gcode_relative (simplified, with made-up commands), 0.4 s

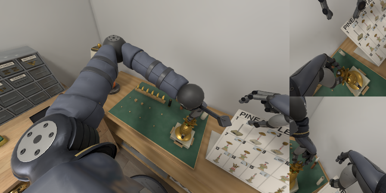R 504 -95 327, 36 36 -86, 61 61 50, 59, tips 15 10 125, 24 83 125, 7 84 125, -10 40 66, -22 39 59. L 458 44 207, 0 0 -100, -98 21 0, 10, tips 11 -30 125, 22 -65 126, 7 -44 70, -10 -42 62, -21 -41 56. Base. Camera 113 51 612, 55 44 -71, 63 -78 0

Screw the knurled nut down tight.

T1 G91 G1 X0.0 Y0.0 Z0.0 A0.0 B0.0 C0.0 S58.4
T2 G91 G1 X0.0 Y0.0 Z0.0 A0.0 B0.0 C0.0 S0.0
T2 M100 (thumb) -9.3 9.9 2.7
T2 M100 (index) 8.2 -9.4 3.5
